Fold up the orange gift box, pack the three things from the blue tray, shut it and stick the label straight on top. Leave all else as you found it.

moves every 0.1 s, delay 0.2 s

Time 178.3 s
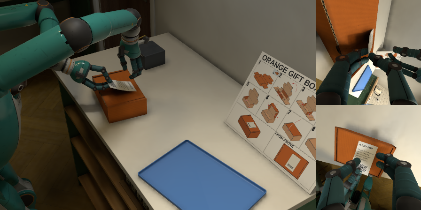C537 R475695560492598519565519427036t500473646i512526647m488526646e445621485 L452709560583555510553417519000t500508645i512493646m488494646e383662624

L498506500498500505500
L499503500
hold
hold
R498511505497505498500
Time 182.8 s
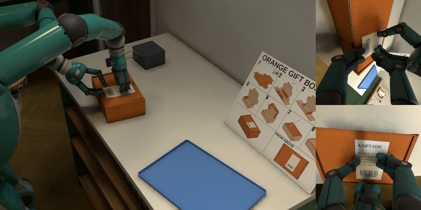C537 R465714565504600501546499411036t500473645i512526646m488526646e439625501 L446712557577563508560423522014t500516645i512485647m488485647e383662624

Rt500506499i500495499m500496499
Rt500509498i500493499m500494499
Rt500506498i500496499m500495499
R500504500t500501500i500499500m500499500
R499501501t500493501i500505501m500504501 L497494509501504504500t500509500i500492500m500492500
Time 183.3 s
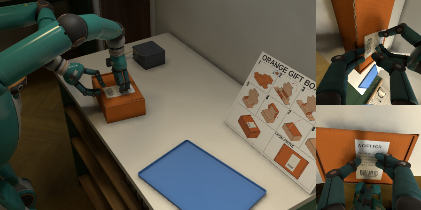C537 R465714565503600501546499411027t500479644i512522646m488523646e439625501 L445712557577563508560423522014t500516645i512485647m488485647e383662624

R499497501i500506501m500505501 L492483524502510513500t500513500i500487500m500487500
R493494498t500494501i500507501m500505501e497490498 L489476535502512516500
R482492493500501500500t500498501i500503501m500502501e495481495 L490478537500509514500
R475496490500502500500i500500501e495481493 L492485536499505511500
R475503490i500499500m500499500e496486495 L495490536498501509500t500501500
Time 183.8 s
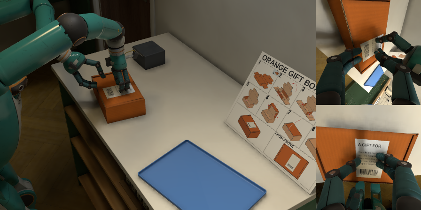C537 R463713564503600501546499411037t500473645i512527646m488527647e438621500 L441704568566575500574434512037t500528646i512474647m488474647e369646635

R483506493e497492498 L497491537498499507500
R492509497e500500501 L496493538498499507500
R498507500e501503502 L496491538498499507500
Re501503501 L496491538498499507500
R500503500 L497493529499499505500
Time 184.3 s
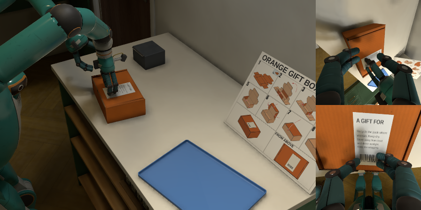C537 R454715561503600501545499411037t500472646i512526647m488526647e437617499 L438699588554584496583446513040t500529646i512472647m488472647e353638643

L499497514
R500500500
R500494500
R501482500
R503469500
